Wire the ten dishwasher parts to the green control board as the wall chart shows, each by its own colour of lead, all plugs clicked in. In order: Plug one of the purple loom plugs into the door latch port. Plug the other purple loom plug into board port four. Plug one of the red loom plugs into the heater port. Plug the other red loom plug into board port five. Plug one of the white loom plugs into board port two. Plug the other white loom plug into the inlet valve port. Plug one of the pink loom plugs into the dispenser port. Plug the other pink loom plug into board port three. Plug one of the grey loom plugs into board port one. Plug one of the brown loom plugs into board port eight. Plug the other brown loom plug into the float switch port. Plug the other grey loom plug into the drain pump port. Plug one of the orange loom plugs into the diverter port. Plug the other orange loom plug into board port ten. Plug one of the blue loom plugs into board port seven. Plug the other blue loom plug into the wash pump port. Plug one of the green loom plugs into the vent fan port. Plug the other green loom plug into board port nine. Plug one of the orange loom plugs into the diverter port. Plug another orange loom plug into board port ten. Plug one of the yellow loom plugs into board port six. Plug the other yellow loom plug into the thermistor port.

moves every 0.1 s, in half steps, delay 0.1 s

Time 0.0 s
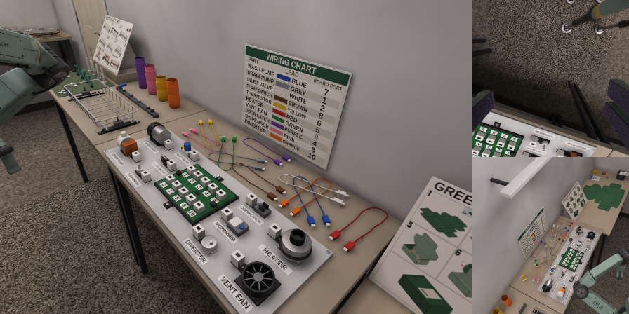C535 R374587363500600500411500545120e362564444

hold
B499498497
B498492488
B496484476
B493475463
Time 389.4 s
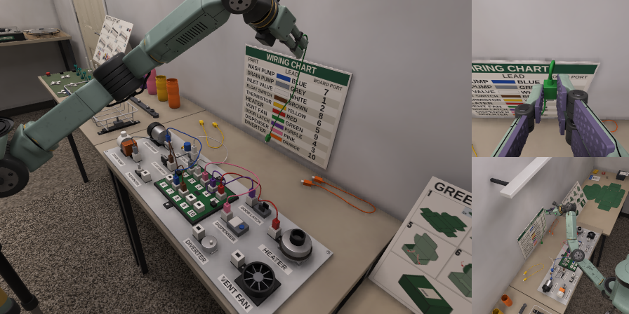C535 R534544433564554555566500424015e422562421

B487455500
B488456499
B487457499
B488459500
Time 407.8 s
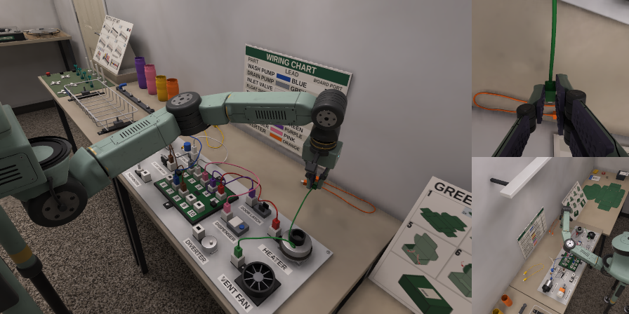C535 R553625399511598518415500552012e463585419

R495456509504458498500
R496458507504458498500
R495458506503460497500
R495458509503460497500
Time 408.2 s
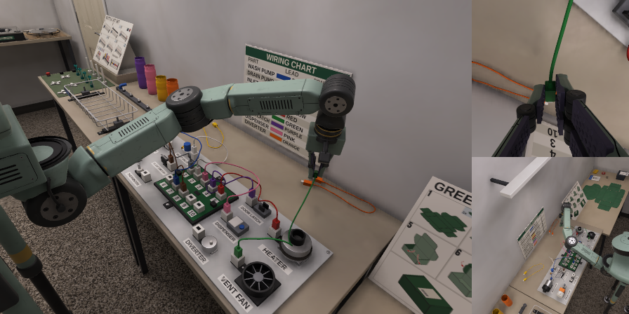C535 R552616401506597523403500524012e465580414

R495458509505462497500
R494458510505460497500
R491460513505460497500
R490464518507462495500
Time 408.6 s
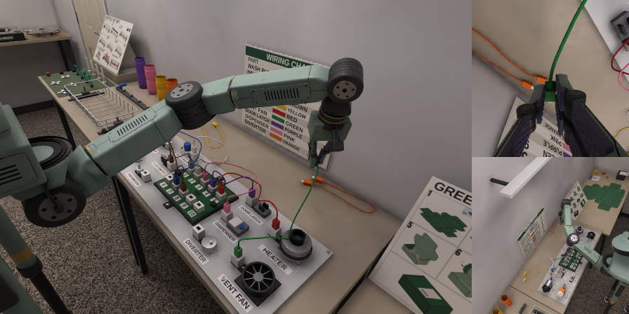C535 R550606403500596527400503492012e466574408

R491478513505476497500
hold
hold
hold
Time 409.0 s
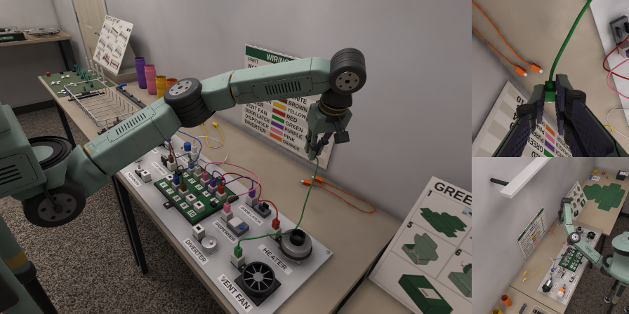C535 R549603405499596529402504482012e466573407

B498499500
B492495500
B483490500
B474484500
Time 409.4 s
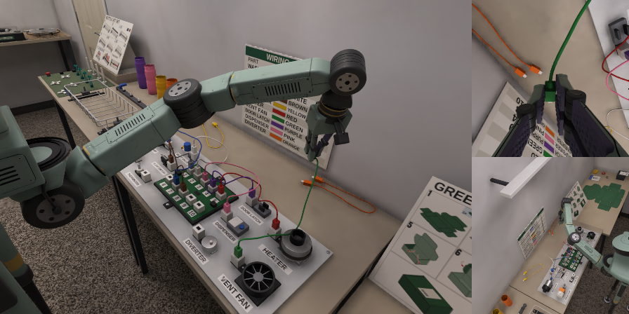C535 R548604402499596529402504482012e465573404

B465478500
B458474500
B452470500
B447466500
